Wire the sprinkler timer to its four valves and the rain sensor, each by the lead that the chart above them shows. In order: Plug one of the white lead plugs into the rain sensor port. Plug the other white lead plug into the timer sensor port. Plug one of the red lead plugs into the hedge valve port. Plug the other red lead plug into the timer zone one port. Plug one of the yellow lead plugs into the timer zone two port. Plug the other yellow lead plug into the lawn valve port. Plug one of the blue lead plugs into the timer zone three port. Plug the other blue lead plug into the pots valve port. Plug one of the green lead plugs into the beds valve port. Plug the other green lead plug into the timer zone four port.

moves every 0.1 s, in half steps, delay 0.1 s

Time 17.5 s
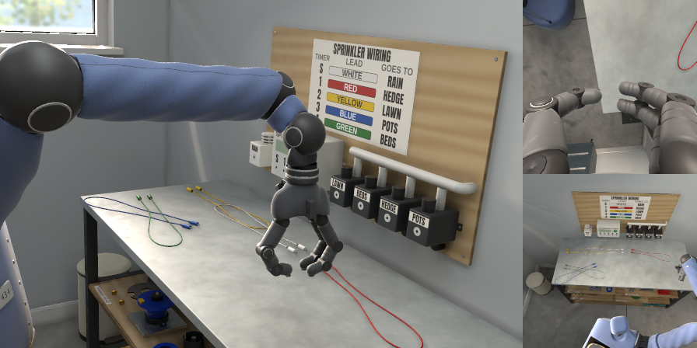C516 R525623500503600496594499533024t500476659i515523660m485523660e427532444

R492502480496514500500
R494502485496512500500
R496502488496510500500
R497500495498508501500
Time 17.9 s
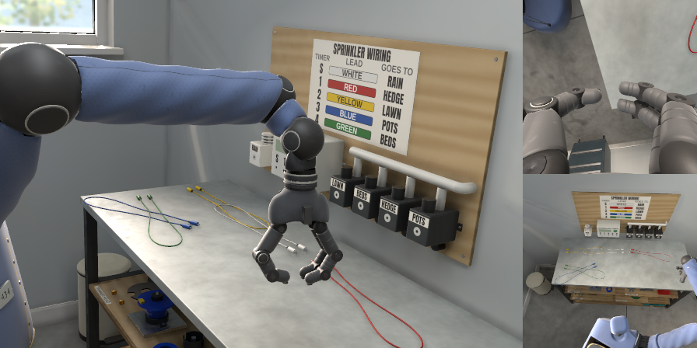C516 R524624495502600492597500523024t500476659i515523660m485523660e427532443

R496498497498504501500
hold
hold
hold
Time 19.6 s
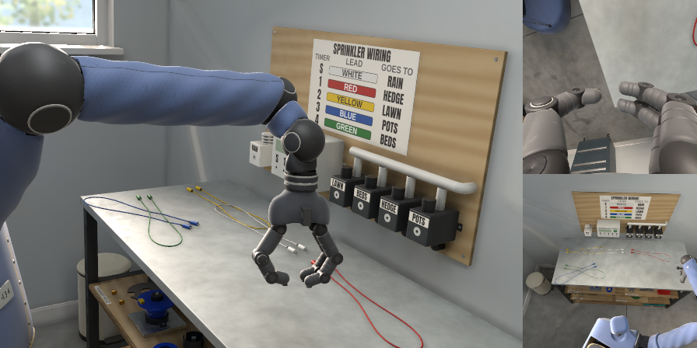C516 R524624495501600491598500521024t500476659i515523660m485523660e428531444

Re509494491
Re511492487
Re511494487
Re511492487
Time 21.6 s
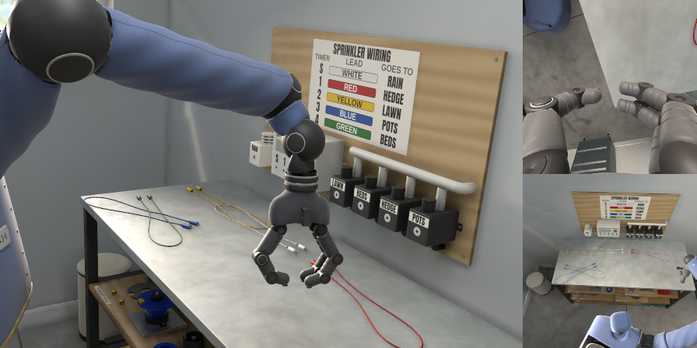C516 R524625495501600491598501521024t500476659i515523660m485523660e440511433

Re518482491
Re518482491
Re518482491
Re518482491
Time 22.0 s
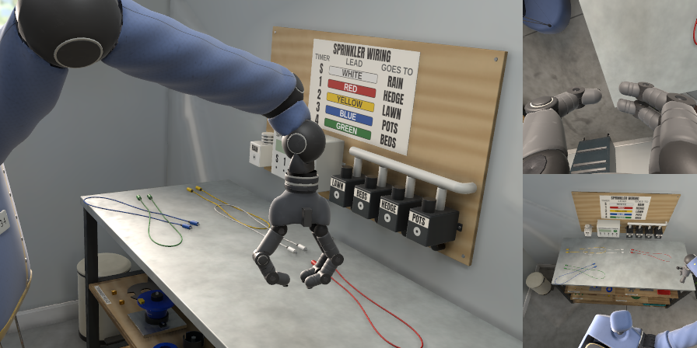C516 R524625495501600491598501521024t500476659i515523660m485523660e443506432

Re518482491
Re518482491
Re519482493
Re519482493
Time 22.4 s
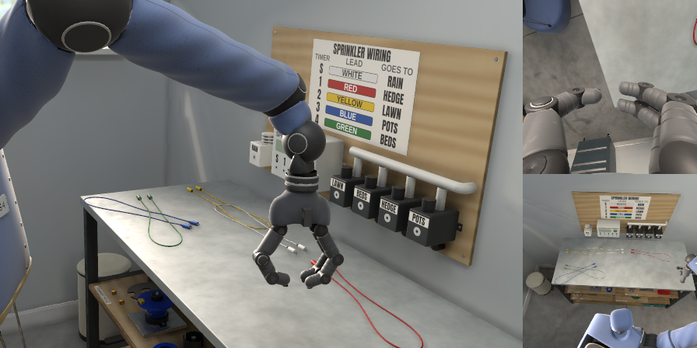C516 R524625495501600491598501521024t500476659i515523660m485523660e446501431

Re517482494
Re517482494
Re518484495
R499496503e518484495
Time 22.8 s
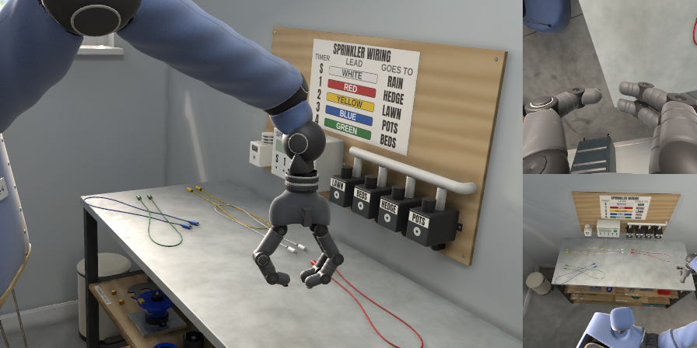C516 R524625495501600491598501521024t500476659i515523660m485523660e450496431

Re518484495
Re518484495
Re518484495
R496496502e516484496
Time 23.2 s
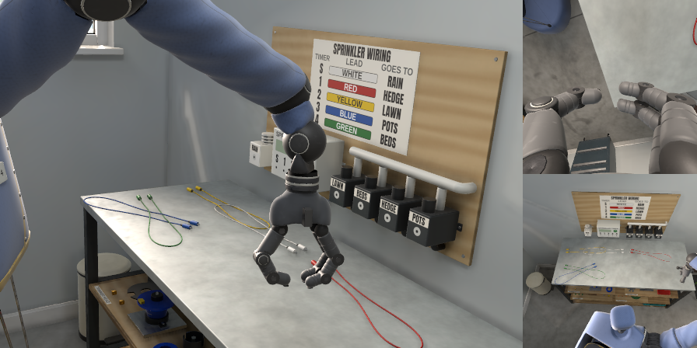C516 R524625495501600491598501521024t500476659i515523660m485523660e453492430

Re516484496
Re516484496
Re518486495
Re517484498
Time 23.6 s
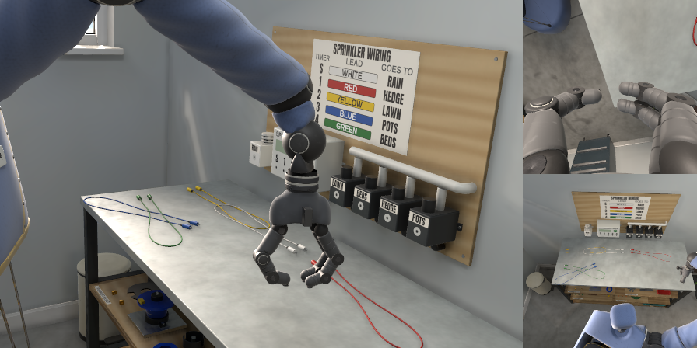C516 R524625495501600491598501521024t500476659i515523660m485523660e456487430

Re515484499
Re515486499
Re514490497
R499494503e512492496
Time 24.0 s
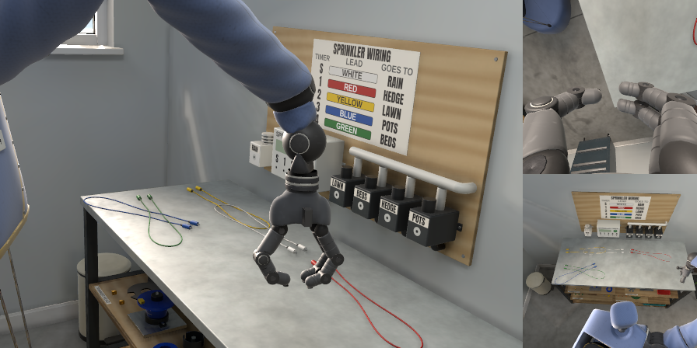C516 R524625495501600491598501521024t500476659i515523660m485523660e459483431

Re511494499
Re508496498
Re508496498
R496494502e507496496
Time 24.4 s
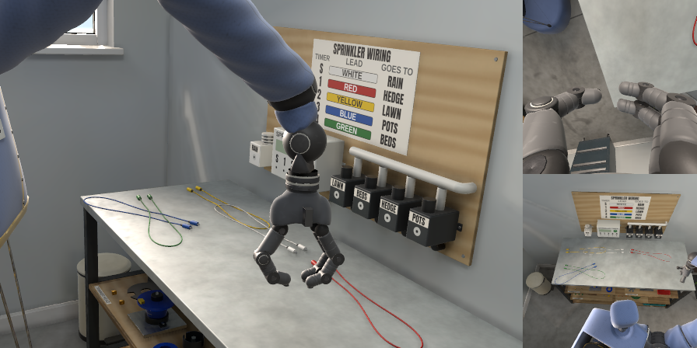C516 R524625495501600491598501521024t500476659i515523660m485523660e461481431

Re508498498
hold
Re504500500
hold
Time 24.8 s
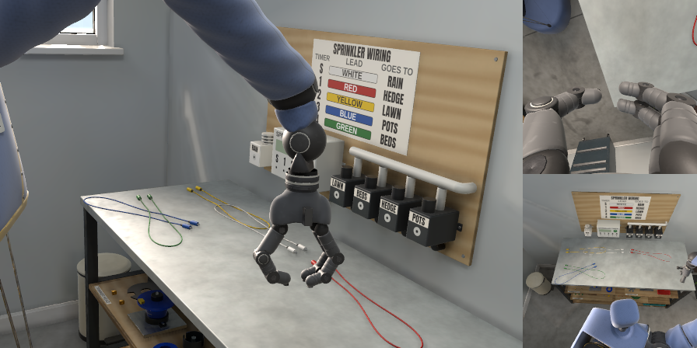C516 R524624495501600491598501521024t500476659i515523660m485523660e462480431

hold
hold
hold
B500502501
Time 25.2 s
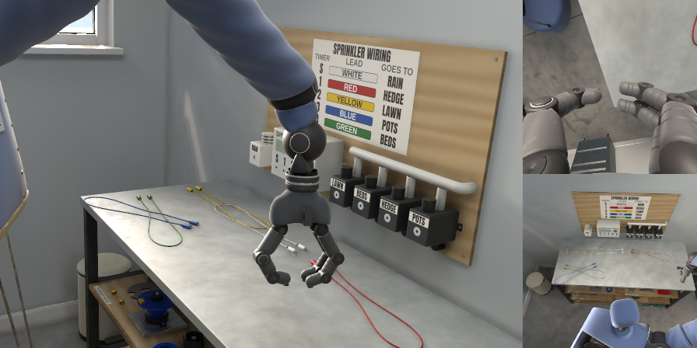C516 R524624495501600491598500521024t500476659i515523660m485523660e462480431

B501509507
B501520517
B502531526
B502541535
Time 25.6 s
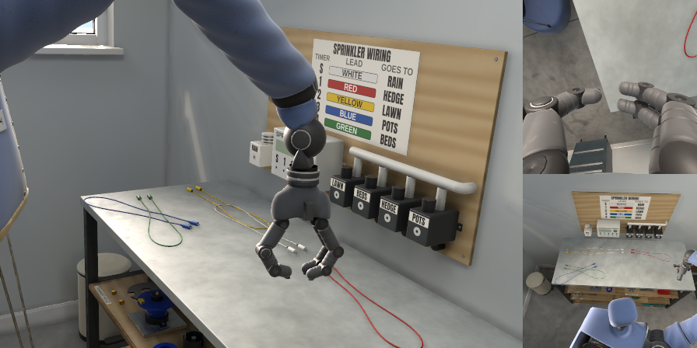C516 R525624511502600492597500525024t500476659i515523660m485523660e467480446

B502551542
B502558548
B502562552
B502565555
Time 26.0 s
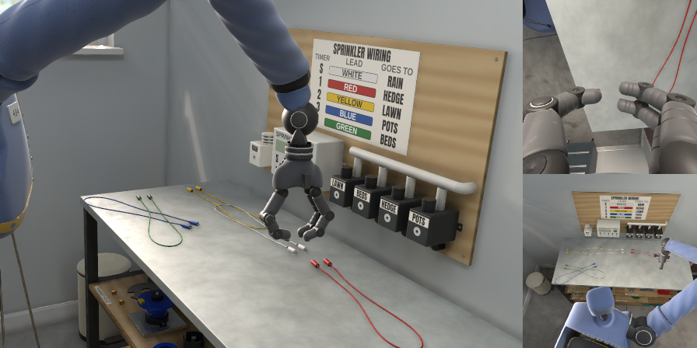C516 R526624564503600492592501539024t500476659i515523660m485523660e477480490

B502566555
B502564553
B502559549
B502552544
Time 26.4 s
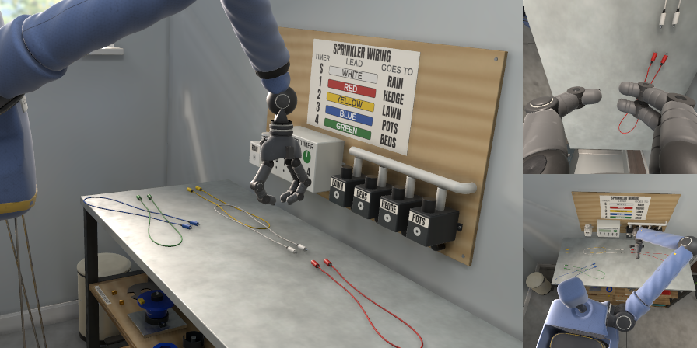C516 R517624621504600492585501553024t500476659i515523660m485523660e480480540

R498498496502500499500 B502543536
B502533528
B502522518
B501510509
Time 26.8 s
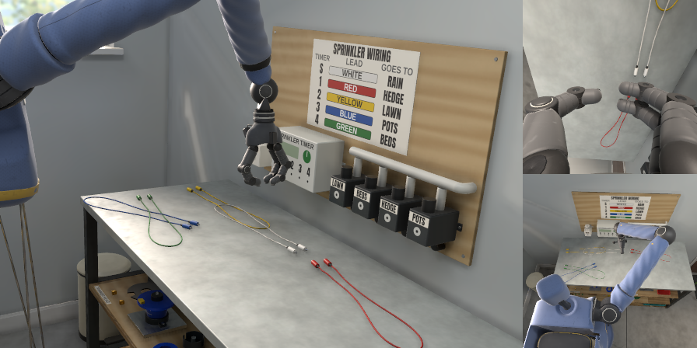C516 R509624653505600493580500560024t500476659i515523660m485523660e479480567

hold
hold
hold
hold
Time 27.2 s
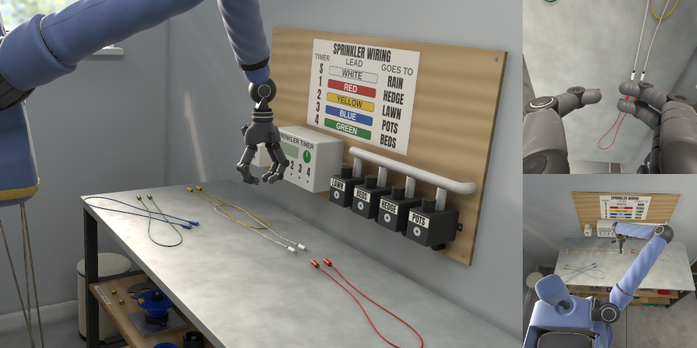C516 R509625652505600493580500560024t500476659i515523660m485523660e479480568

hold
hold
hold
hold
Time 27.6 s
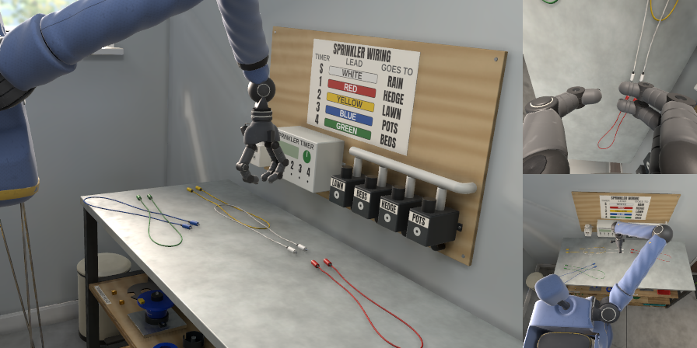C516 R509624653505600493580500560024t500476659i515523660m485523660e479480569

R521516510e522544504
R543536523e541582506
R562554529500502500500e544592520
R567562530e539588532
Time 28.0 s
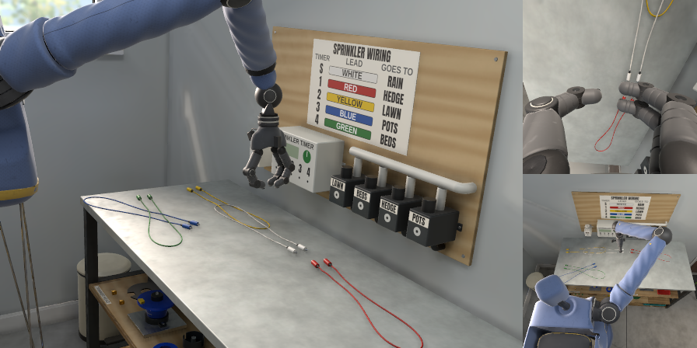C516 R517632656504600493580500559024t500476659i515523660m485523660e486492571

R560562530e535592529
R551562525501502497500e533600521
R544560520e528592519
R538560517e523588519
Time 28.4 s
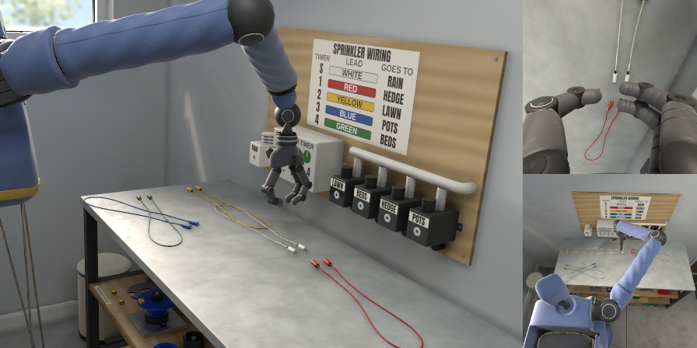C516 R530646662504600493581501558024t500476659i515523660m485523660e492511576

R528550515e516570519
R517538511
R508516507
R499502503
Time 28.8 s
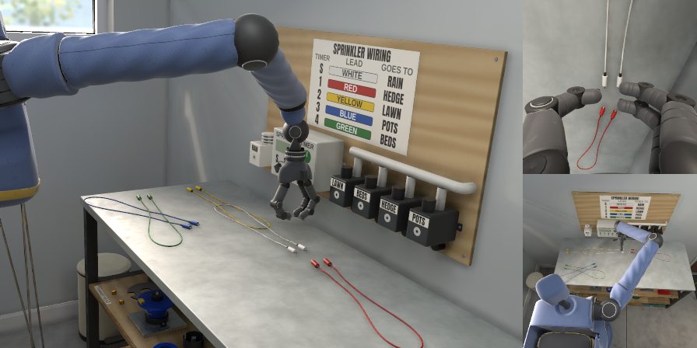C516 R535655664505600493581500558024t500476659i515523660m485523660e494521579

hold
hold
hold
hold
hold
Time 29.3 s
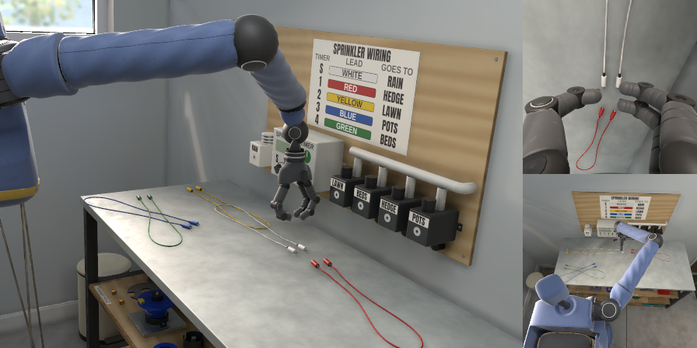C516 R535655664505600493581500559024t500476659i515523660m485523660e494521579

hold
R496496502
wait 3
R500522509501500497500
R505550518503500494500
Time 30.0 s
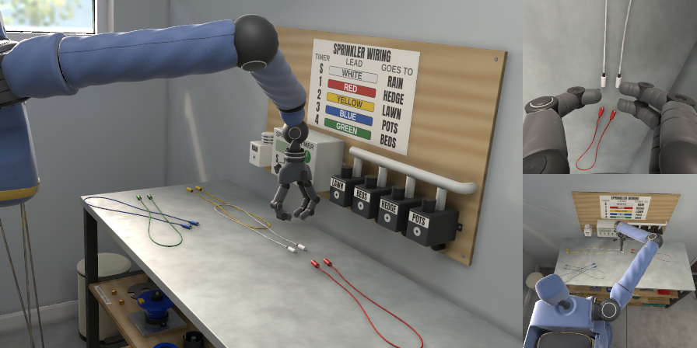C516 R535656665506600494581499559024t500476659i515523660m485523660e495522579

R507568523505500493500
R509566522505500493500e507546521
R506556517e505540522
R504544512503500496500e503530514
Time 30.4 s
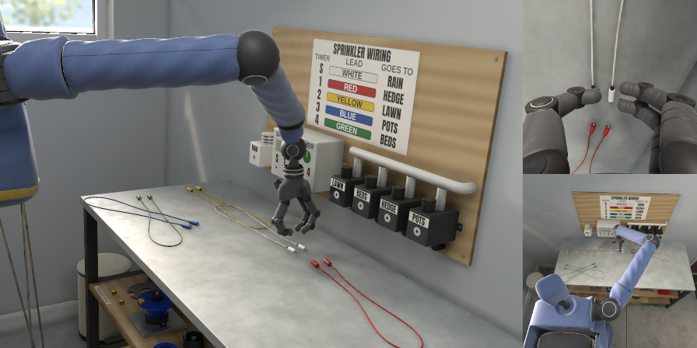C516 R538671669510599496581495558024t500476659i515523660m485523660e496530584

R502538504
R505532497
R509522486
R511510483t500504500i500496500m500496500e502526483
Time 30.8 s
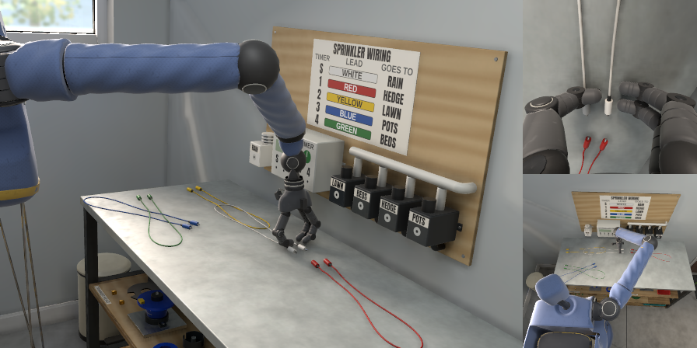C516 R539678669510599497581494558024t500476658i515523660m485523660e496535585

R507502487t500505500i500495500m500495500e502520486
Ri500495500m500495500e501516497
Rt500503501i500495500m500495500
R496502502t500502501i500495500m500495500
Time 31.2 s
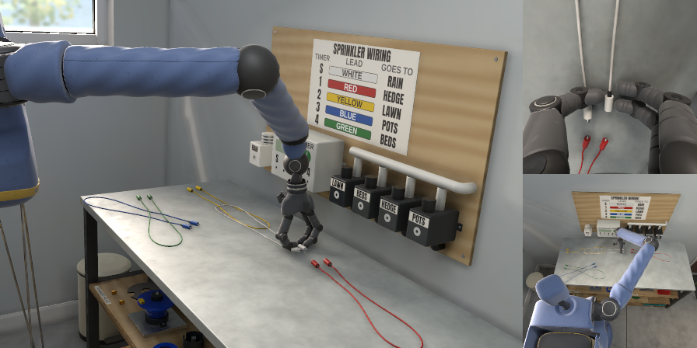C516 R540679667510599497581494558013t500482658i515517660m485517660e496537583

Rt500502501i500495500m500495500
Rt500503500i500495500m500495500
Rt500499500i500495500m500501500
Ri500495500m500501500
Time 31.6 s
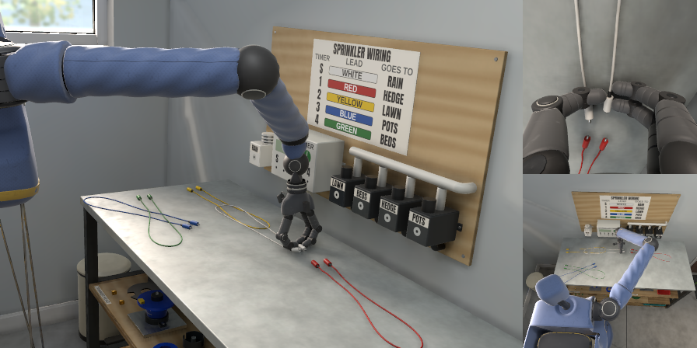C516 R540679667510599497581494558007t500483658i515511660m485513661e496537583

Ri500495500
Ri500495500
Ri500495501
Ri500495501
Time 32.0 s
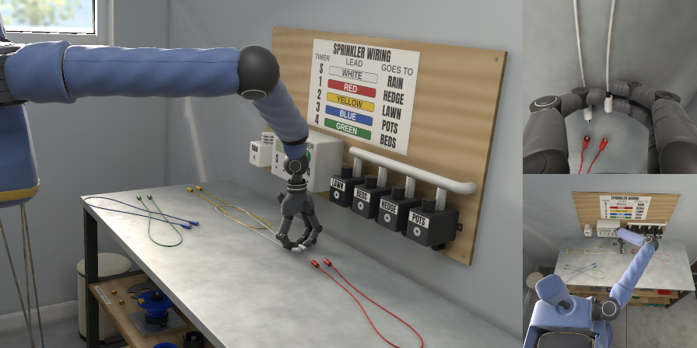C516 R541679667510599497581493558006t500482658i515506660m485514660e496537583

Rt500507497i500496497m500494497
Rt500514493i500492494m500488494
Rt500519489i500488491m500484491
hold
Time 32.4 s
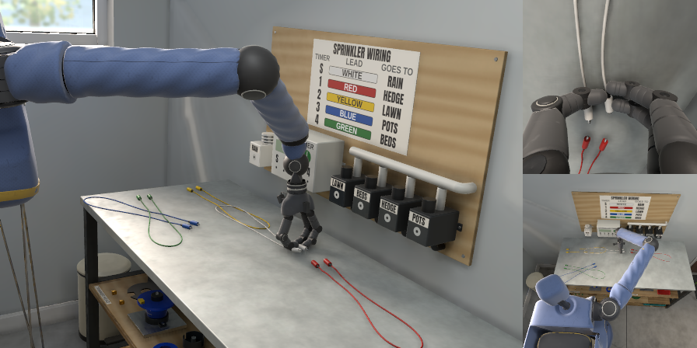C516 R540679667510599497581493558001t500485657i515503658m485514660e496537583

Rt500517490i500489493m500484492
Ri500489493m500483492
R496496500t500517490
hold
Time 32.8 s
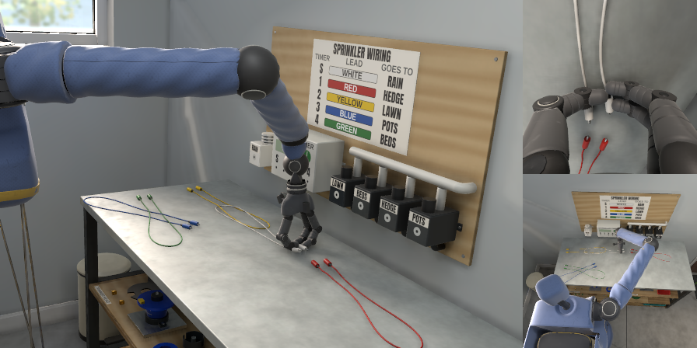C516 R540679667511599497581493558000t500486658i515502658m485514660e496537583

R496494502
R496490502
R496486500
R495482498
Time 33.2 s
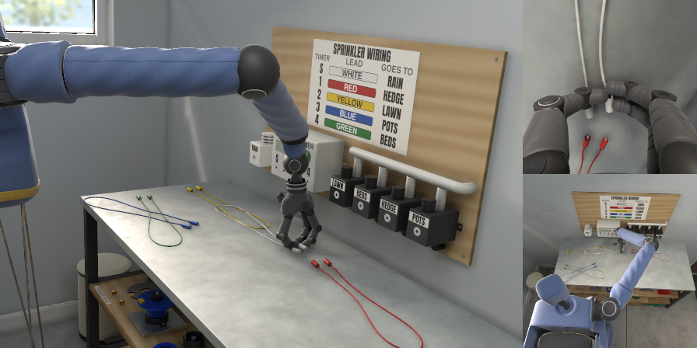C516 R540677667511599497581493558000t500486658i515502658m485514661e496536582

R492474497
R489466497
R488460495
R487462493
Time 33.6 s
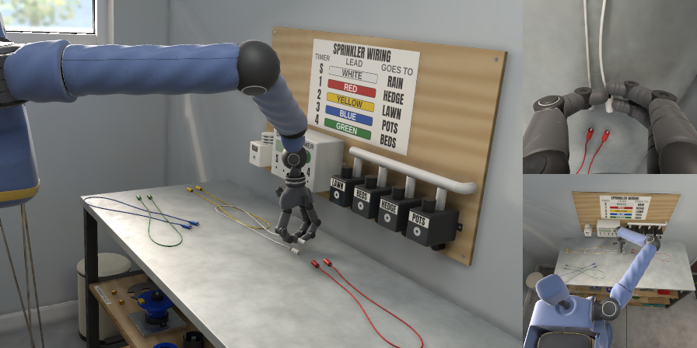C516 R538671666511599497581493558000t500486658i515502658m485514661e496533579

R491470496e499486498
R493478499
R496486500
hold
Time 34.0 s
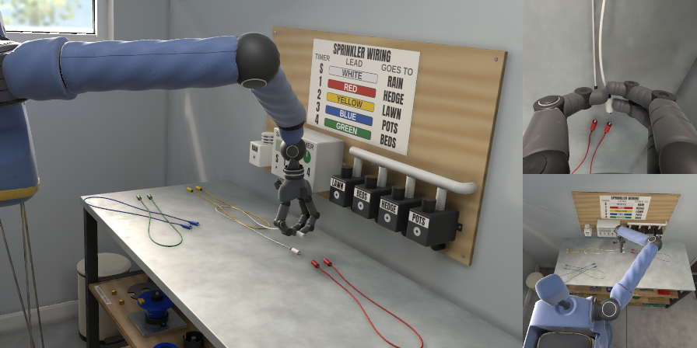C516 R538667666511599497581493558000t500486658i515503659m485514661e496530578

R497496499
hold
R495492503
R483476511500496500500t500518488i500488492m500482490
R468460521502490499500
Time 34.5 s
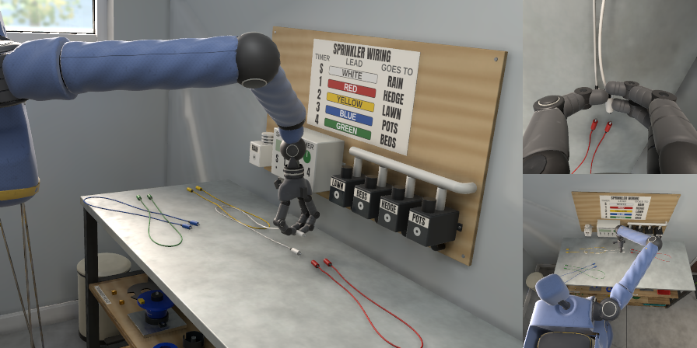C516 R536666666511599497580493559000t500486658i515503659m485514661e496529578

R452456543501480497500
R441458564501470497500e496474536
R436462576501464497500e495472547
R437464573501464497500e495476539
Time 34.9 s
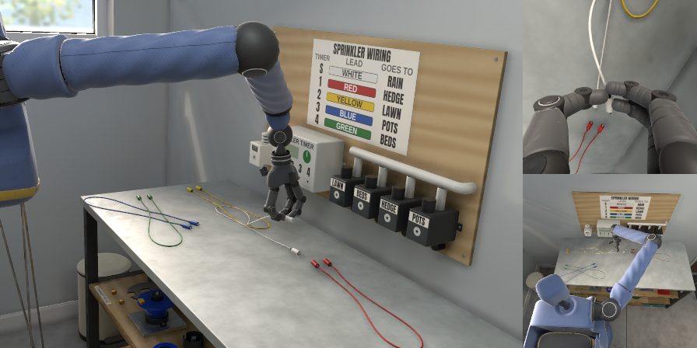C516 R525657678513599501566491574000t500486658i515502659m485514661e495522583

R441464569504464498500e495480534
R443466563504464498500e495482530
R444466562504464498500e495484530
R444466562504462498500e494484532
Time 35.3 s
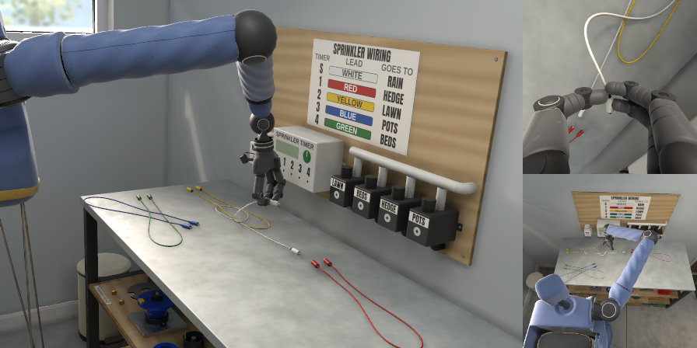C516 R512649695514599507541487591000t500486658i515502659m485514661e493517590

R446468561503462501500e494484532
R446468561503464501500e494486532
R446468561504464500500e493486530
R446468561504464500500e491484531
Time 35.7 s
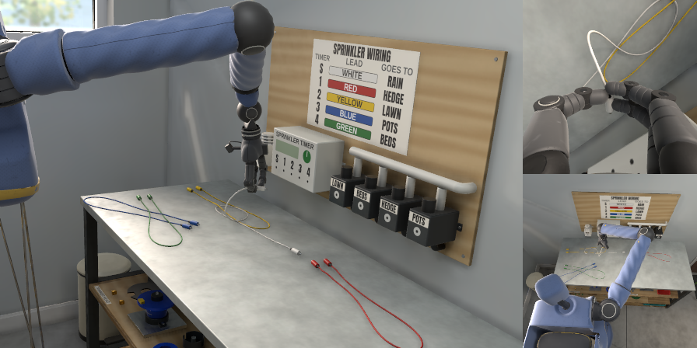C516 R502644707512599512517486597000t500486658i515502659m485514661e492512598

R446466561504464500500
R444466562504462500500
R444466565504462500500e489486539
R443464568504464500500e487484545
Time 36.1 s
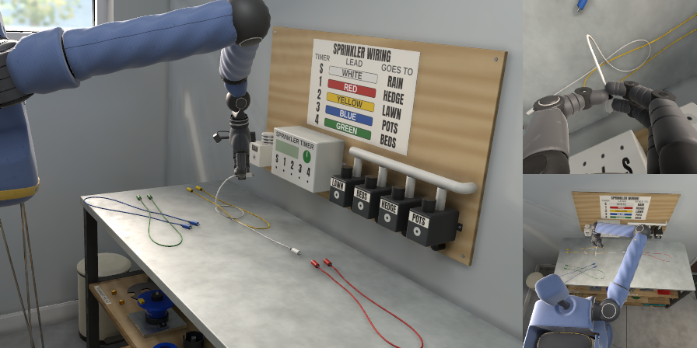C516 R491637720507598518490483598000t500486658i515502659m485514661e489508606

R441464569503466501500e487488545
R444468567503468501500e487492545
R460476561503474501500e487496545
R476482558503480501500e488498542
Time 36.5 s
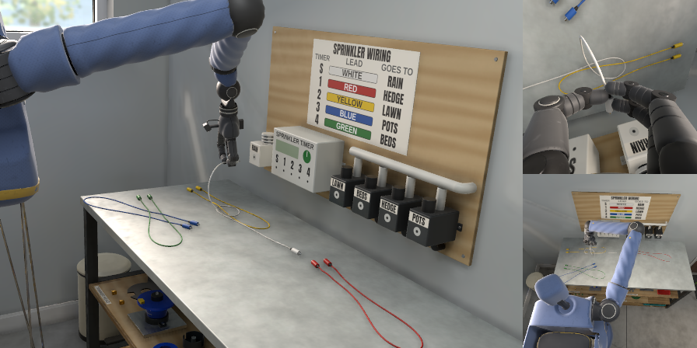C516 R480631735503598521467481593000t500486658i515502659m485514661e486504616

R502496551503486501500e492510538
R524510542503492501500e495518534
R532514531e499520523
R529508521
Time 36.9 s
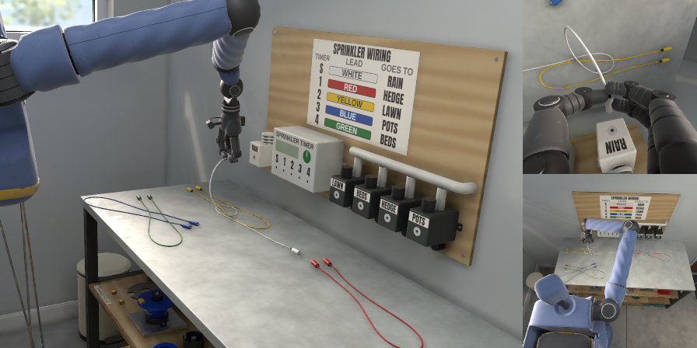C516 R484633744500597522461480590000t500486658i515502659m485514661e484506623

R523502515
R518500513
hold
hold
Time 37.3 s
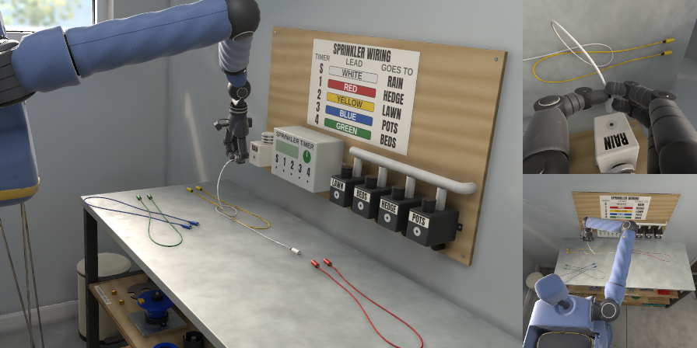C516 R488633747500597523461479590000t500486658i515502659m485514661e484508625

R498498501
hold
hold
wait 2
R505496506500498500500
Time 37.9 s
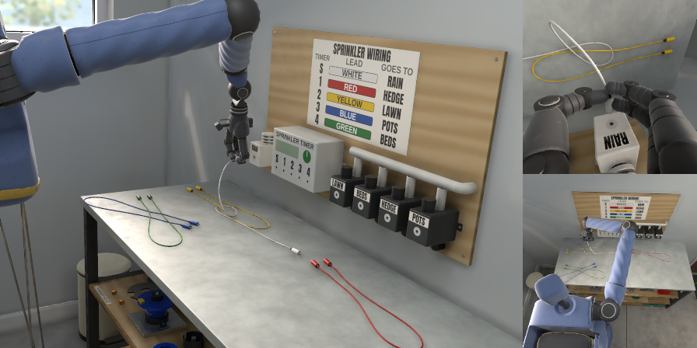C516 R489633747501597523461479590000t500486658i515503659m485514661e484508625

R515496512
R519496515499498498500
R518498513
R514496511
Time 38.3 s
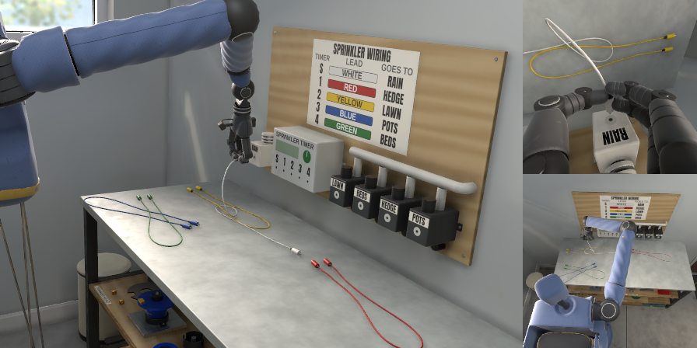C516 R492633749501597522459480589000t500486658i515503659m485514661e483509628

R512496510
R509496509
R509498509
R512498510
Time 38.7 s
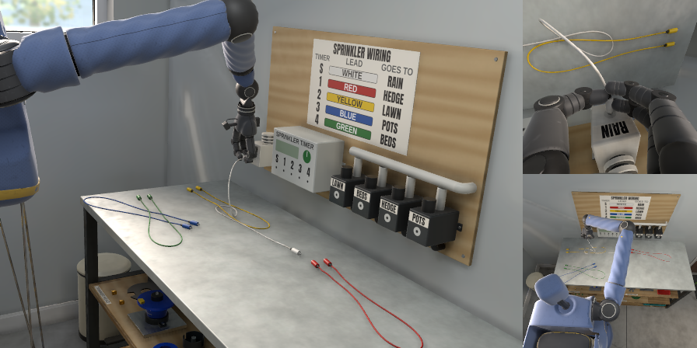C516 R495633751501597522460480589000t500486658i515502659m485514661e483509629

R514496511
R512496510
hold
R502496504
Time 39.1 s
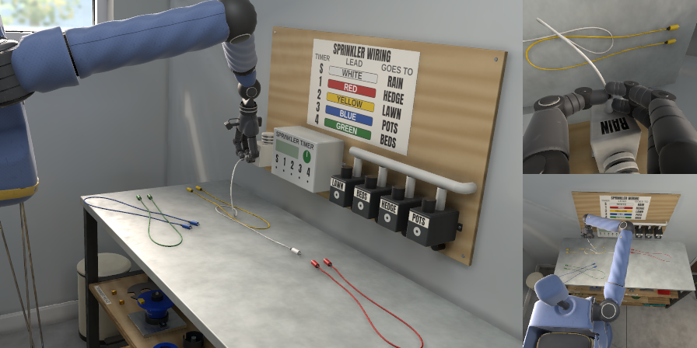C516 R497633752501597522459480589000t500486658i515502659m485514660e482510630

R498498501
Re499500503
hold
R496496502
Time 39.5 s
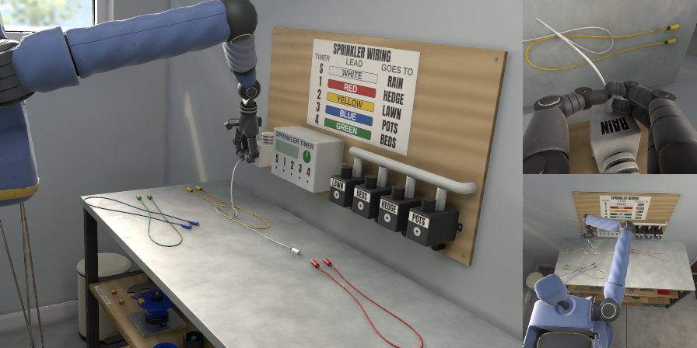C516 R497633752501597523459480589000t500486658i515502659m485514660e482509630

hold
Rt500517489i500488492m500482491
Rt500512492i500495495m500488493
Rt500501498i500508499m500498497
R498498501t500493500i500513500m500506499
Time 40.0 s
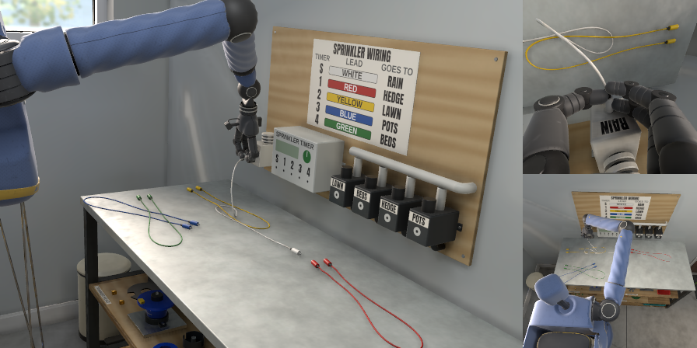C516 R497633752501597523460480589001t500486658i515505659m485514660e482509630

Rt500492501i500517501m500507500
Rt500492502m500507501
Rt500496501i500506501m500503501
R496496500t500499500
